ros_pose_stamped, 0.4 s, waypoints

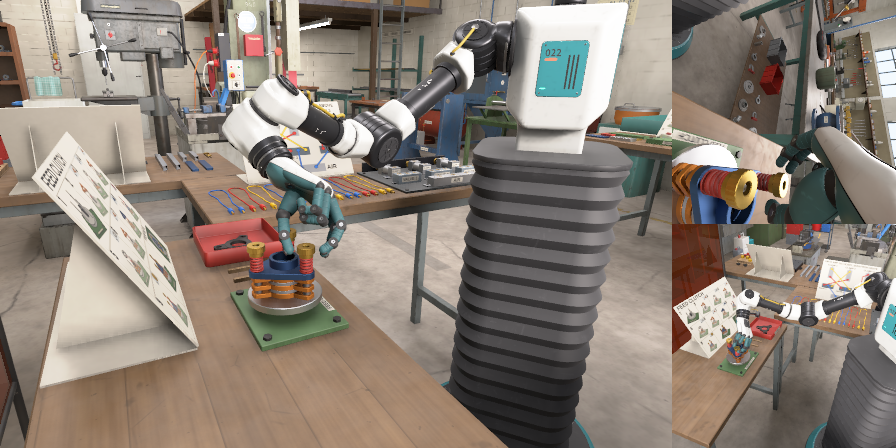R 587 -331 124, 58 21 -79, -34 94 0, 38, tips 15 20 124, 24 74 125, 6 74 125, -10 40 66, -21 39 60. Base. Camera 1135 -44 373, -87 -38 -33, -40 92 1
pose: {position: {x: 0.5873, y: -0.3310, z: 0.1240}, orientation: {x: -0.165, y: 0.930, z: 0.057, w: 0.322}}
gripper: {position: 0.0384}
thumb: {thumb_x: 0.0151, thumb_y: 0.0203, thumb_z: 0.1239}
index: {index_x: 0.0235, index_y: 0.0735, index_z: 0.1251}
middle: {middle_x: 0.0060, middle_y: 0.0739, middle_z: 0.1248}
ring: {ring_x: -0.0099, ring_y: 0.0400, ring_z: 0.0661}
little: {little_x: -0.0211, little_y: 0.0388, little_z: 0.0598}
base: {forward: 0.0000, left: 0.0000, turn_left: 0.000}

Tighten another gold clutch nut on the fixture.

pose: {position: {x: 0.5879, y: -0.3314, z: 0.1250}, orientation: {x: -0.165, y: 0.931, z: 0.057, w: 0.322}}
gripper: {position: 0.0264}
thumb: {thumb_x: 0.0152, thumb_y: 0.0259, thumb_z: 0.1239}
index: {index_x: 0.0235, index_y: 0.0663, index_z: 0.1251}
middle: {middle_x: 0.0060, middle_y: 0.0667, middle_z: 0.1248}
ring: {ring_x: -0.0100, ring_y: 0.0402, ring_z: 0.0653}
little: {little_x: -0.0209, little_y: 0.0388, little_z: 0.0599}
